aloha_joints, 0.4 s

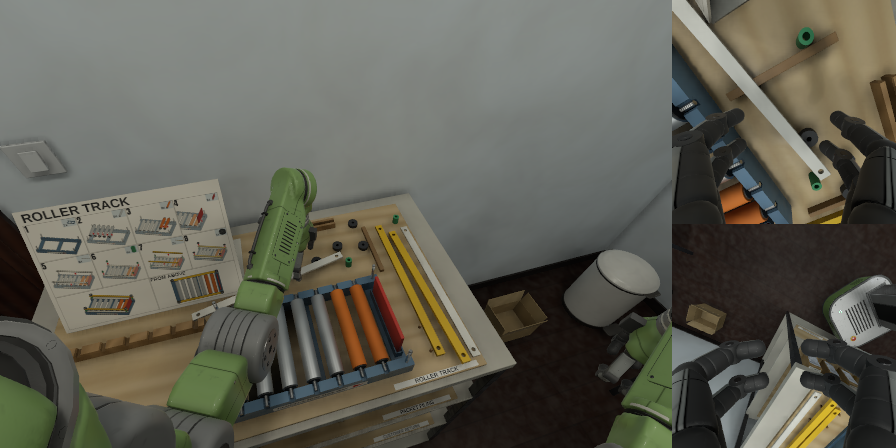R joints 32 -15 89 36 126 140 -55, 445 -425 1023, 0 0 -100, -85 53 0, 32, tips 18 -24 131, 18 24 130, -18 24 130, -18 -23 130. L joints 3 12 46 49 129 131 -51, 588 239 957, 3 6 -100, 100 0 3, 89, tips 18 56 147, 18 -49 147, -18 -51 147, -18 49 146. Torso joints 800. Base. Head 14 47. Camera 112 18 1647, 66 17 -73, 24 -97 0
[0.054, 0.201, 0.795, 0.852, 2.253, 2.279, -0.897, 0.71, 0.018, 0.056, 0.147, 0.018, -0.049, 0.147, -0.018, -0.051, 0.147, -0.018, 0.049, 0.146, 0.561, -0.265, 1.546, 0.623, 2.196, 2.452, -0.953, 0.25, 0.018, -0.024, 0.131, 0.018, 0.024, 0.130, -0.018, 0.024, 0.130, -0.018, -0.023, 0.130, 0.800, 0.000, 0.000, 0.000, 0.244, 0.822]

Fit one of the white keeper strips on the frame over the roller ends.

[0.075, 0.248, 0.686, 0.934, 2.306, 2.336, -0.332, 0.46, 0.018, 0.042, 0.144, 0.018, -0.030, 0.130, -0.018, -0.031, 0.131, -0.018, 0.029, 0.130, 0.561, -0.265, 1.546, 0.623, 2.196, 2.452, -0.953, 0.25, 0.018, -0.024, 0.131, 0.018, 0.024, 0.130, -0.018, 0.024, 0.130, -0.018, -0.023, 0.130, 0.800, 0.000, 0.000, 0.000, 0.244, 0.822]
